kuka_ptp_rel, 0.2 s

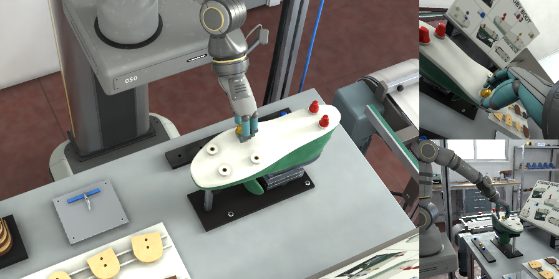R joints 26 -1 38 125 -28 23 42, 463 63 198, -1 0 -100, 99 -13 -1, 23, tips 13 22 105, 20 57 105, 5 57 105. Torso joints 570. Base. Camera 1104 -370 1223, -51 29 -81, 44 90 5

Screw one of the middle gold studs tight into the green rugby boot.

PTP_REL {A1 -1.66, A2 0.06, A3 -5.65, A4 0.13, A5 26.66, A6 -2.06, A7 -37.96}
GRIP(22.5)
